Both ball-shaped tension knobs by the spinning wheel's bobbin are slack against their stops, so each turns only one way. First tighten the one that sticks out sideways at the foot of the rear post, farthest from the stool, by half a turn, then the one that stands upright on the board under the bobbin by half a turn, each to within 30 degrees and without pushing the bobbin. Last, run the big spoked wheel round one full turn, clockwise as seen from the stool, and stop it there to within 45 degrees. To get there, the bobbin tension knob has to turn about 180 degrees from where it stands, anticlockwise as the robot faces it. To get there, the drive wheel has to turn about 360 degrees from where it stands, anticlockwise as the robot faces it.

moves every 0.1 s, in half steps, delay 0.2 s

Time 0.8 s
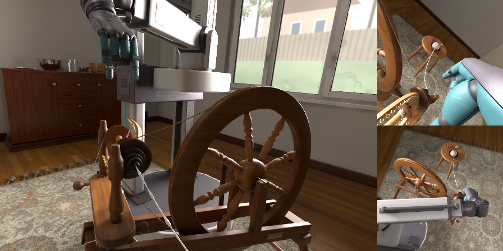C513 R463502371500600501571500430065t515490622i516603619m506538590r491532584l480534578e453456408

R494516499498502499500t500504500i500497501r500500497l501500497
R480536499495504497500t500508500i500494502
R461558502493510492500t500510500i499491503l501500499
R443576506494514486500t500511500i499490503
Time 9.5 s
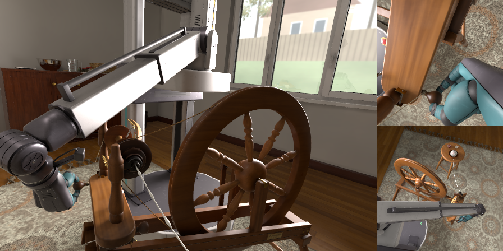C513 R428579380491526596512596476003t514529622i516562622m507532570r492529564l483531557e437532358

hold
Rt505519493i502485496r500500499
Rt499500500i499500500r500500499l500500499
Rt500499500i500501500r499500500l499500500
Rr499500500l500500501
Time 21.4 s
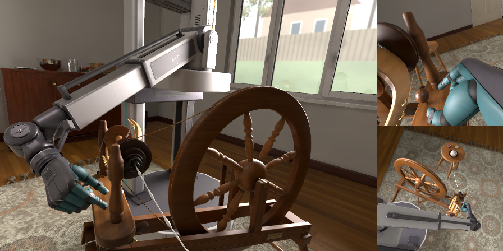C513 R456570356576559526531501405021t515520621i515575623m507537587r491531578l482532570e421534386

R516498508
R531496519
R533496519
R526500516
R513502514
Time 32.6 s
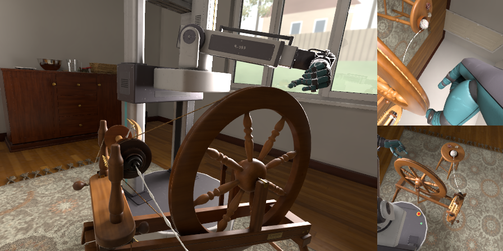C513 R587504415408533478526508404024t515518622i515577623m507537587r491531578l482532570e601480461

R481540497t500503500i500499500
R485536494t500505500i500495500
R490526493i500494500
R494516494t500504499i500501500r500500499
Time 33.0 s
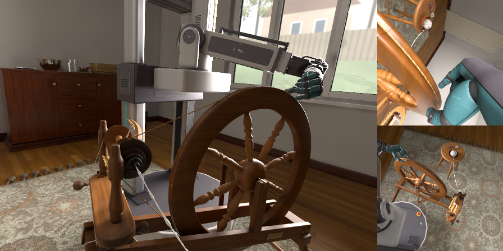C513 R583511416408533477527507404021t515521622i515577623m507537587r491531578l482532570e598486461

Rt500501500i500496500
hold
Ri500491499
Rt500503500i501491499
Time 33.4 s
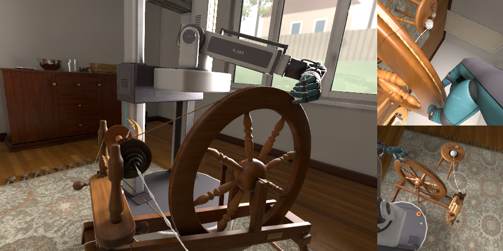C513 R582513415408533477527508404015t515524622i515573623m507537587r491531578l482532570e597487461

Rt500505500i500497500
Ri500499500
Rt500505500i500501500
Rt500504500i500499500
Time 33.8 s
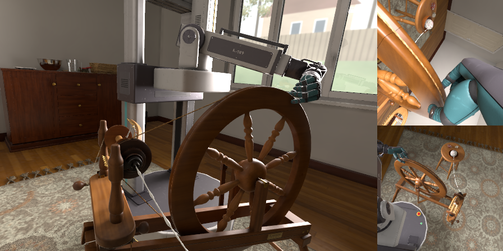C513 R582513415408533477527508404011t515528622i515571623m507537587r491531578l482532570e597487461

Rt500504500i500499500
Rt500507497i501487498m500499499l501500500
Rt502519492i504474494m500498496r500499496l501500497
Rt504529485i507462487l502499496
Rt504531484i507461486m500498496r500499496
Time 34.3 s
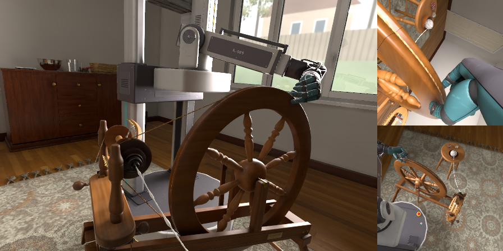C513 R582513415408533477527508404006t515532622i515570623m507536586r491531578l482532570e597487461

Rt504531484m500498496r500499496l502500496
Rm500498496r500499496l502500496
Ri507463486m500499496r500499496
Rt503528486i506465488m500499496r500499496l501499496
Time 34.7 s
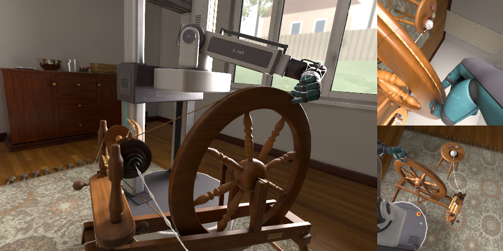C513 R582513415408533477527508404003t515533621i515568623m507533580r492530573l483531564e597487461

R505506503t503526488i506468490m500499496r500499496l500499496
R532522512498500504500t503524489i505469491m500499496r500499496
R563546526497500505500t502518492i504477494l500500499
R596582546497500510500t501507498i501493499m500500501r500500501l500500501
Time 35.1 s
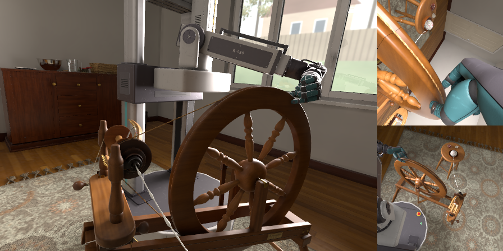C513 R584515416408532476527507404003t515532622i515568623m507532576r492528569l483530559e599489462

R612616557495502513500t499501500i499501500m500501503r500501502l500500502
R611652556494502515500i499502500
R596678549493500514500t499500499
R567696535493500514500i500501500
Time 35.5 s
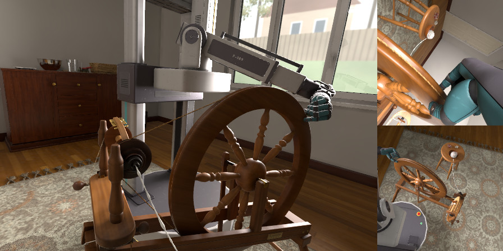C513 R606537427406522475526505404006t515530622i515570623m507533577r492529570l483530560e623513470

R541700521495500513500t500498499i500503500
R512674507496502512500t500492500i500507500m500500502r500500502l500501503
R496626498496500507500t500488500i500509500m500501505r500501503
R495544497500500500500i500506500m500502507l499502505
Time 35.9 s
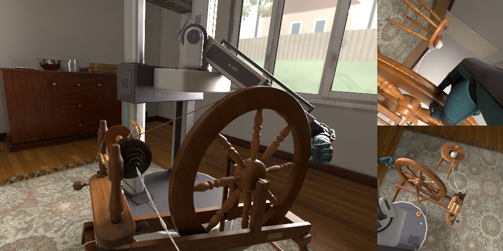C513 R616573432404510474526503404008t515529621i515572623m507533578r492529570l483530561e635546475

R501470498503500495500t500495501i500502500m499502506r499501503l499501505
R499402497506500489500i500498500r499501503l499501504
R494364494507500488500m500501502r499501503
R478348486507500488500r500501503l500501502
